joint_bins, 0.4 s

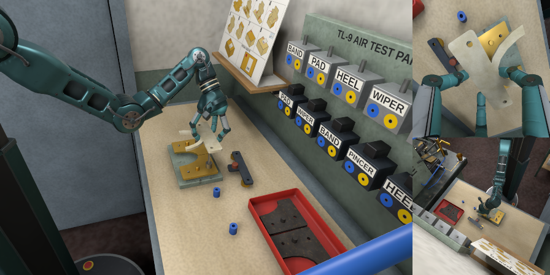R joints -40 37 83 -41 -108 -118, 493 260 150, -2 -1 -100, -77 64 1, 57, tips 0 -34 151, 38 22 153, -29 17 151. Torso joints 749. Base. Camera 519 -482 655, -5 82 -57, 100 7 1

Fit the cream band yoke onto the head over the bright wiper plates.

118 131 114 128 130 142 73 128 128 128 129 129 128 126 129 128 128 128 128 128
